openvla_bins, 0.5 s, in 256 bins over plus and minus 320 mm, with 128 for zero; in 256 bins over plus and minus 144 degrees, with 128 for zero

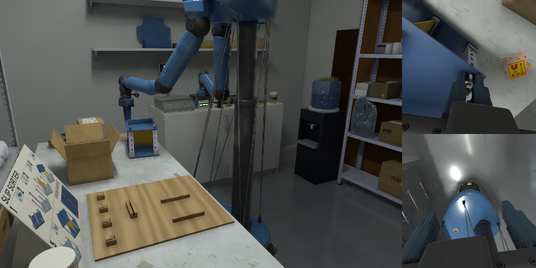R 19 -204 2066, 0 96 28, 94 -10 34, 94. L -451 -99 1731, 0 96 29, -70 -20 68, 13. Base. Camera 573, 0 -96 -28

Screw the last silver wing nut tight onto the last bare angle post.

128 128 128 128 128 128 255 128 128 128 128 183 144 0 128 128 128
